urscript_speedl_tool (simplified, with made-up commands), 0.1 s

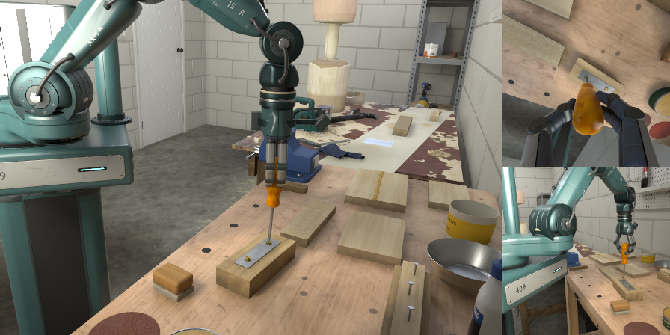R 48 244 654, 1 100 0, 1 0 -100, 19, tips 0 -17 121, 10 18 122, -10 15 122. Camera 417, 1 33 94, 100 -3 0

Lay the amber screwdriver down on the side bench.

speedl(in_tool([0.003, 0.000, -0.029, 0.00, 0.00, -0.38]), a=5)
rq_move(245)
set_thumb([0.000, 0.000, 0.000])
set_index([0.000, 0.000, 0.000])
set_middle([0.000, 0.000, 0.000])
